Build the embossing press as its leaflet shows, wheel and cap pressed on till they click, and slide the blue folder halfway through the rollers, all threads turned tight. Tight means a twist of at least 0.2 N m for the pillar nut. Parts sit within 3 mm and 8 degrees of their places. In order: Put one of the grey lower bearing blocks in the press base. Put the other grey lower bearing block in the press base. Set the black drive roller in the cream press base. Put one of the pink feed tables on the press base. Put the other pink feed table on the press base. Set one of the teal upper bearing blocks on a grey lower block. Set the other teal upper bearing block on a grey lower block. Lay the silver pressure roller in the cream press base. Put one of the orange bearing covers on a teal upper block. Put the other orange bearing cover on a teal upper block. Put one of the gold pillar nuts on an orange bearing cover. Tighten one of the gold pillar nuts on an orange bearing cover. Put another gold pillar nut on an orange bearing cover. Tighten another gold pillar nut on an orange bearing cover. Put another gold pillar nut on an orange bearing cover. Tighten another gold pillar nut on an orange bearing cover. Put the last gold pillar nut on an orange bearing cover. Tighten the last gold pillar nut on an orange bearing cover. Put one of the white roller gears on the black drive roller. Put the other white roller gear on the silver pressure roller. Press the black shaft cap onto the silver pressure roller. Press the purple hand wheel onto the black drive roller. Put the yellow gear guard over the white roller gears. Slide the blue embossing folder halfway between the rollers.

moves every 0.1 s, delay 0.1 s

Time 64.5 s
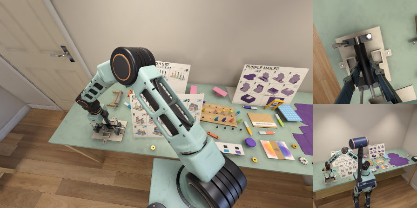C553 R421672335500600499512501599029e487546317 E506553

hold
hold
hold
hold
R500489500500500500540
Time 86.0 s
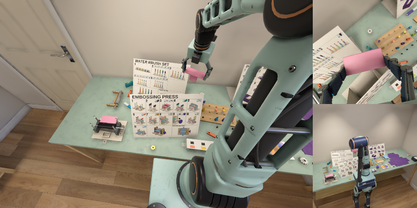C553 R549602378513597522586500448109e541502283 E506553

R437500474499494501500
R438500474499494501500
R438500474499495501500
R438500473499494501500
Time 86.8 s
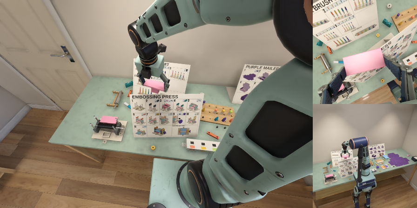C553 R495602354509597523593500464109e532499270 E506553

R438500474500494501500
R438500473500494501500
R438500473500494501500
R437501473500494501500
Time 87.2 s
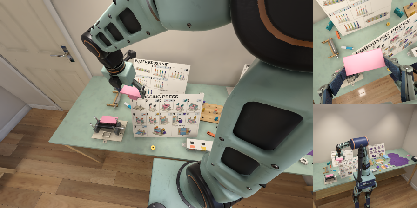C553 R464602340507597524596500473109e524501275 E506553

R438501473500494501500
R439505473500494501500
R441514474500494501500e468516522
R447528477500494501500
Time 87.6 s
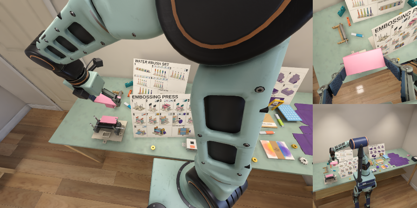C553 R441604330505597525598500481109e515504281 E506553

R456543482501495501500
R466555485501497501500
R476562490500498501500
R485565494500498501500
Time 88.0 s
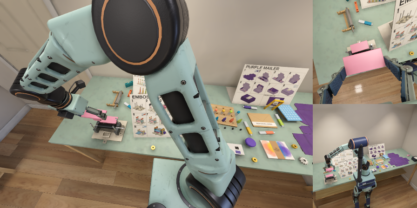C553 R423624322504597526599499486109e499514290 E506553

R491565497500498501500
R496562498e474527512
R499557500e477526511
R501547501e481522507
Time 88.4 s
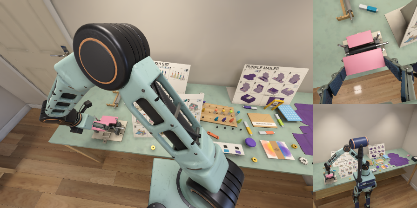C553 R419652320504597525599499488109e485526295 E506553

R501533501e487516504
R501518500
R501507500
hold
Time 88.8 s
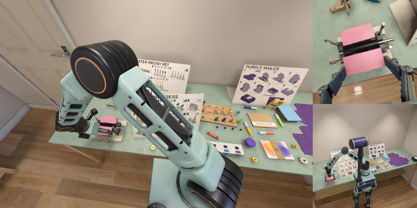C553 R419664320503597525599500488109e478534297 E506553

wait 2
R500501501
R500503501501499499500
R500505501
R499506500501500500500
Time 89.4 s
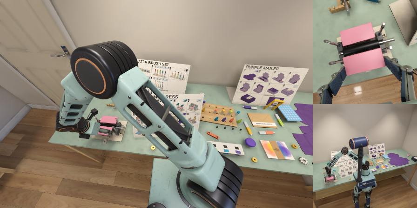C553 R419665320503597526599500489109e478535297 E506553

R500505500
R500505500
R500506500
R500506500
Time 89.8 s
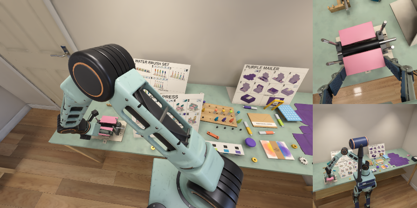C553 R419668320503596527599500489109e476536297 E506553

R500505500
R500505500
R500505500
R500505500
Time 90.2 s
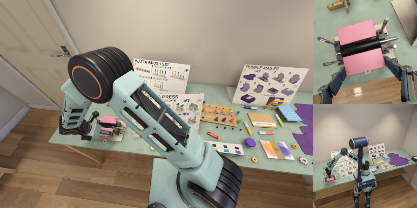C553 R418670321503596527599500489109e475538297 E506553

hold
hold
hold
R500500500500500500511
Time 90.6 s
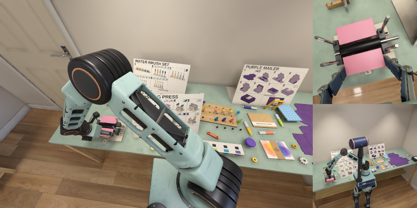C553 R418671321503596527599500489109e475538297 E506553

hold
hold
hold
hold
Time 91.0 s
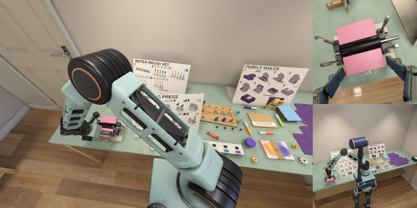C553 R418671321503596527599500489120e475538297 E506553

hold
R500489500
R500476500
R501460500
R501447500
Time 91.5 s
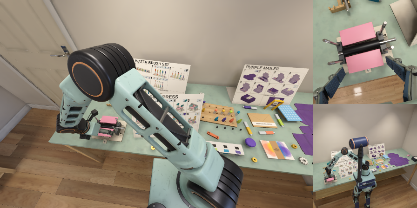C553 R419664321503596527599500489120e477535297 E506553

R504440501500501500500e529471495
R507437503499502500500
R514438507499503500500
R521440510499505501500
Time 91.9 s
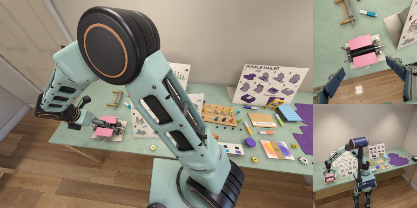C553 R421637322502596526599501487120e489522294 E506553

R532449514498507501500
R542458519498509502500
R550472523497511502500
R556485524497513502500
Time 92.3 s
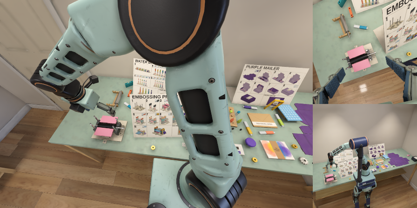C553 R436616328502597524597504476120e507509287 E506553

R559494527497514502500
R559499527497513502500
R560500527497513502500
R560500527497514502500
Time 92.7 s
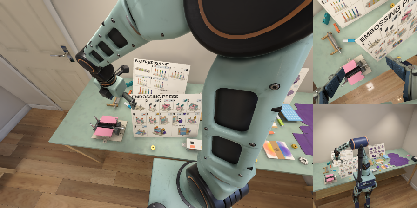C553 R462614340502598519590507457120e521503282 E506553

R560500526497514502500
R559501526498513502500
R560500527498513502500
R560500526497513502500
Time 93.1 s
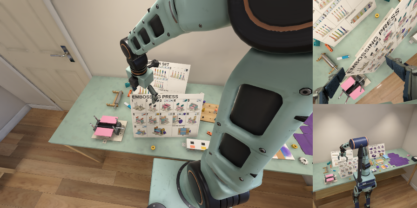C553 R491614353501599514577508437120e531501279 E506553

R559500526497513501500
R559501526498514501500
R559500527498514501500
R560500526497513501500
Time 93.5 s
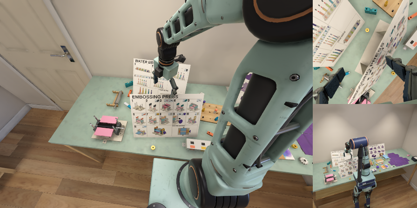C553 R517614365500600510563507422120e536502284 E506553

R561500527497513500500e518507522
R560501526498513500500
R559504526498514500500
R557508525497513501500
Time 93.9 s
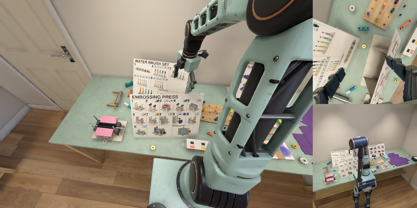C553 R540615375500600505548505412120e542505291 E506553

R555519525498512500500
R549532522498511500500
R539546517499509500500
R528556513500506499500
